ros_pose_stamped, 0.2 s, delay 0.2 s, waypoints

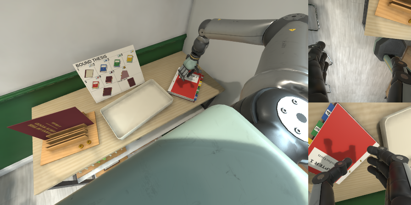R 492 -525 956, 4 13 -99, 14 98 13, 30, tips 0 -25 145, 23 23 147, 0 23 146, -23 23 146. L 388 578 1133, 0 0 -100, 0 -100 0, 126, tips 0 76 145, 23 -74 147, 0 -74 147, -23 -74 147. Base. Head -32 58. Camera 112 -37 1548, 45 -27 -85, -52 -85 0
right_pose: {position: {x: 0.4918, y: -0.5246, z: 0.9561}, orientation: {x: 0.071, y: 0.995, z: 0.066, w: 0.016}}
right_gripper: {position: 0.0300}
right_thumb: {thumb_x: 0.0000, thumb_y: -0.0248, thumb_z: 0.1450}
right_index: {index_x: 0.0230, index_y: 0.0234, index_z: 0.1468}
right_middle: {middle_x: 0.0000, middle_y: 0.0230, middle_z: 0.1465}
right_ring: {ring_x: -0.0230, ring_y: 0.0228, ring_z: 0.1463}
left_pose: {position: {x: 0.3878, y: 0.5781, z: 1.1330}, orientation: {x: -1.000, y: 0.000, z: 0.001, w: 0.000}}
left_gripper: {position: 0.1261}
left_thumb: {thumb_x: 0.0000, thumb_y: 0.0757, thumb_z: 0.1449}
left_index: {index_x: 0.0230, index_y: -0.0741, index_z: 0.1465}
left_middle: {middle_x: 0.0000, middle_y: -0.0741, middle_z: 0.1465}
left_ring: {ring_x: -0.0230, ring_y: -0.0741, ring_z: 0.1465}
base: {forward: 0.0000, left: 0.0000, turn_left: 0.000}
head: {pan: -0.551, tilt: 1.017}

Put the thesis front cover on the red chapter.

right_pose: {position: {x: 0.5145, y: -0.4020, z: 0.9766}, orientation: {x: -0.100, y: 0.993, z: 0.053, w: 0.011}}
right_gripper: {position: 0.0301}
right_thumb: {thumb_x: 0.0000, thumb_y: -0.0247, thumb_z: 0.1451}
right_index: {index_x: 0.0230, index_y: 0.0239, index_z: 0.1461}
right_middle: {middle_x: 0.0000, middle_y: 0.0231, middle_z: 0.1463}
right_ring: {ring_x: -0.0230, ring_y: 0.0226, ring_z: 0.1463}
left_pose: {position: {x: 0.3886, y: 0.5777, z: 1.1329}, orientation: {x: -1.000, y: 0.000, z: 0.001, w: 0.000}}
base: {forward: -0.0001, left: 0.0003, turn_left: 0.000}
head: {pan: -0.533, tilt: 1.017}
